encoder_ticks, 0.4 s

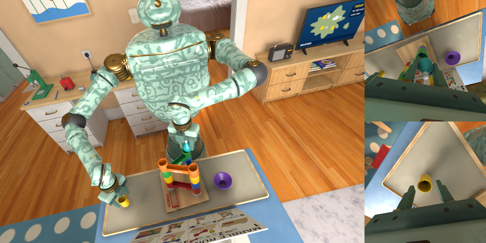R joints 62 49 -73 83 -139 97 127, 493 -333 68, -1 -1 -100, -83 55 0, 54. L joints 97 11 -95 94 125 -104 84, 419 -8 230, 0 1 -100, 53 85 1, 35. Torso joints 409. Base. Camera 883 -35 814, -72 4 -69, 18 98 -13
2757,2605,1215,2989,468,3147,3488,54,3150,2169,965,3122,3467,867,3007,35,409,0,0,2048

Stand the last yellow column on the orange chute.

2733,2591,1218,2962,465,3115,3491,54,3134,2161,957,3133,3443,886,3023,0,409,0,0,2048
